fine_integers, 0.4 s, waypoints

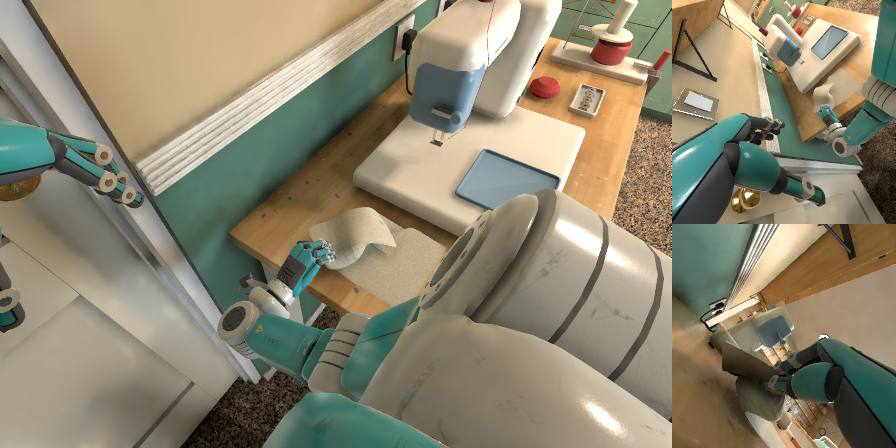R 270 -299 805, -13 -88 -46, 2 -47 88, 0, tips 10 22 84, 14 32 83, 3 32 84, -9 29 80, -17 30 72. L 247 -67 1109, 0 0 -100, -26 97 0, 63, tips 10 8 81, 14 -69 82, 3 -70 83, -8 -70 80, -19 -69 68. Head -55 52. Camera 81 -62 1255, 35 -50 -79, -82 -57 0
27040,-29896,80480,20507,-527,-1450,38,1037,2205,8398,1448,3249,8272,289,3217,8353,-878,2888,8041,-1741,2996,7207,24676,-6676,110947,4108,-31134,-23,6340,994,758,8135,1393,-6942,8211,263,-6974,8270,-829,-7024,8021,-1857,-6865,6761,-9605,9077

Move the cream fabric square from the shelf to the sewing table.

30547,-30178,81244,20087,2207,813,0,1015,3515,7979,1346,2673,8072,308,2868,8170,-835,2874,7985,-1780,3070,7205,24687,-6657,110947,4108,-31134,-27,6340,994,758,8135,1393,-6942,8211,263,-6974,8270,-829,-7024,8021,-1857,-6865,6761,-9621,9052
